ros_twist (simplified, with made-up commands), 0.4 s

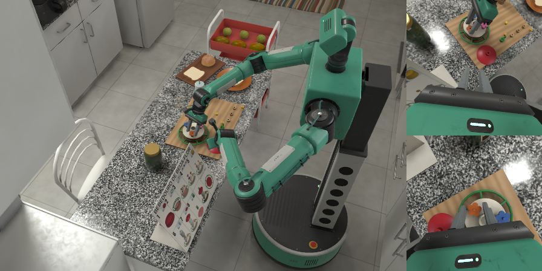R 671 37 83, 18 37 -91, 90 -43 0, 40. L 510 182 200, 35 -45 -82, -79 -62 1, 22. Base. Camera 212 1365 1647, 19 -63 -75, -96 -27 -1

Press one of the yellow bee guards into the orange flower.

right_twist: {linear: {x: -0.060, y: -0.076, z: 0.080}, angular: {x: 0.01, y: -0.02, z: 0.08}}
right_gripper: {position: 0.040}
left_twist: {linear: {x: 0.000, y: 0.000, z: 0.000}, angular: {x: 0.00, y: 0.00, z: 0.00}}
left_gripper: {position: 0.022}
cmd_vel: {linear: {x: 0.000, y: 0.000}, angular: {z: 0.000}}
